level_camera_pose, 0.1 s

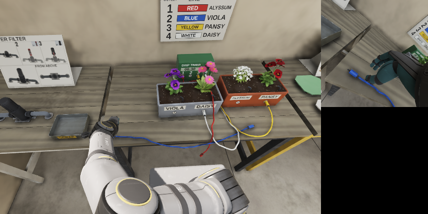R -216 636 342, -12 99 3, 12 -2 99, 25, tips 13 20 104, 20 57 105, 5 58 105. Base. Head -3 53. Camera 1558, 0 80 60, 100 0 0
R446659335488599503512498599025t500500500i500500500m500500500 B500500500 E500500

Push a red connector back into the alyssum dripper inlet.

R444662336488599503511498599025i500501500
